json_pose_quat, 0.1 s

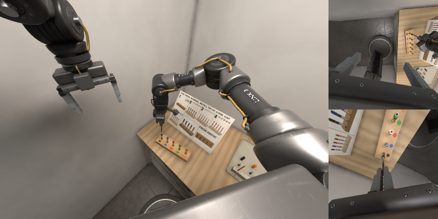R 536 -104 226, 0 0 -100, -95 31 0, 4. L 430 119 543, -8 -2 -100, 25 -97 0, 110. Base. Camera 128 -20 787, 67 -17 -72, -24 -97 0
{"right": {"position": [0.536, -0.104, 0.226], "rotation": [0.001, -0.586, 0.810, -0.001], "gripper": 0.004}, "left": {"position": [0.430, 0.119, 0.543], "rotation": [0.005, 0.991, 0.125, -0.043], "gripper": 0.110}, "base": [0.000, 0.000, 0.000]}

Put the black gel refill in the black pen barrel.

{"right": {"position": [0.535, -0.104, 0.190], "rotation": [0.002, -0.585, 0.811, -0.001], "gripper": 0.000}, "left": {"position": [0.431, 0.119, 0.543]}}
